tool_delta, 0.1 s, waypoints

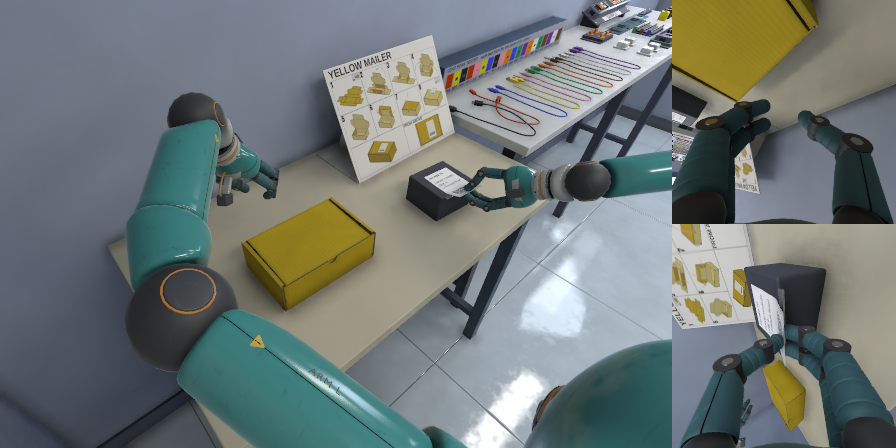R 314 555 704, -64 53 55, 32 84 -44, 0, tips 0 -8 145, 12 5 146, -12 6 146. L -155 464 597, 16 87 47, -98 8 18, 30, tips 0 24 145, 12 -23 147, -12 -23 146. Base. Camera 1444, 0 68 73, 100 0 0

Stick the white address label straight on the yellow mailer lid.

R501499498t500509495i500494497m500493497 L500499499500500500501t500500500i500499500m500501500 B500500500
